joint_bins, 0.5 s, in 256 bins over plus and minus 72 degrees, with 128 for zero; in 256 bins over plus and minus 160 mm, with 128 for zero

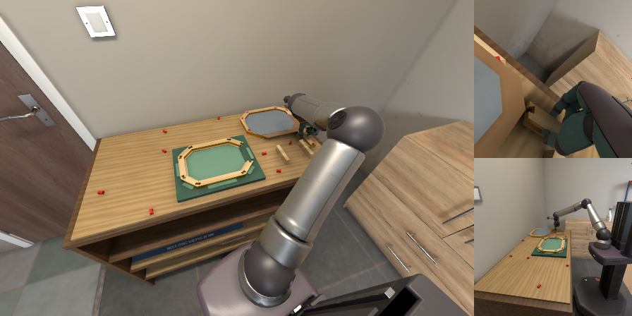R joints 70 46 40 75 -70 61 86, 434 -510 40, 0 0 -100, -12 -99 0, 8, tips 15 30 124, 15 63 125, 6 44 68, -10 40 60, -21 40 54. Torso joints 537. Base. Camera 11 112 602, 59 -34 -73, -49 -87 0

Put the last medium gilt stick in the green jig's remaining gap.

126 114 134 137 135 139 133 0 128 128 128 128 128 128 128 128 126 128 129 126 128 128 126 129 128 128 128
